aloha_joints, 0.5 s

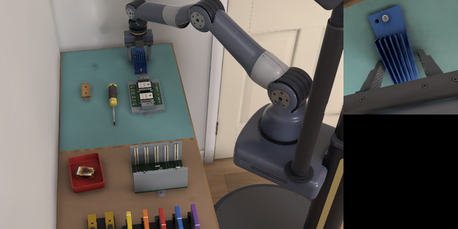R joints 8 73 31 1 76 -138, 713 -93 18, 0 1 -100, -77 -64 -1, 66. Torso joints 482. Base. Camera -256 1214 1245, 38 -61 -69, -85 -53 0
[0.145, 1.271, 0.543, 0.010, 1.324, -2.410, 0.60, 0.482, 0.000, 0.000, 0.000]

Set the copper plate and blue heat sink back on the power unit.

[0.141, 1.276, 0.552, 0.002, 1.305, -2.404, 0.24, 0.482, 0.000, 0.000, 0.000]
